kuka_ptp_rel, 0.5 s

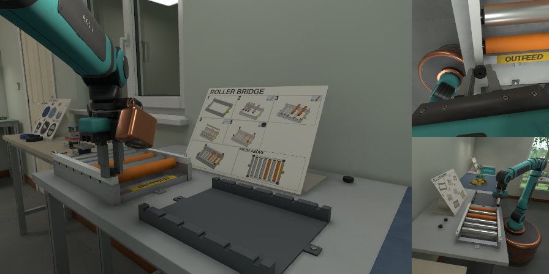R joints -28 -13 116 0 77 128, 461 213 78, 1 0 -100, 98 -18 0, 25. Camera 14 -207 248, 91 39 -16, 39 -92 -1

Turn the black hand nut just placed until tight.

PTP_REL {A1 0.15, A2 -0.06, A3 0.06, A4 0.27, A5 -0.33, A6 9.30}
GRIP(0.5)
